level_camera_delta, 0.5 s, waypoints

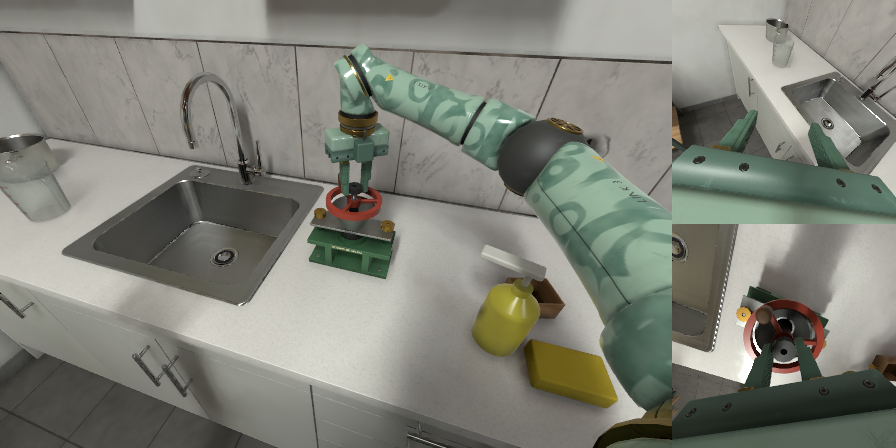R 39 315 526, 0 100 1, 95 0 31, 31. L -478 227 209, -46 50 73, 84 -1 54, 72. Base. Head -28 38. Camera 1398, 0 62 79, 100 0 0

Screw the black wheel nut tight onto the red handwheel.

R499501500500496500492 L500500500 B500500500
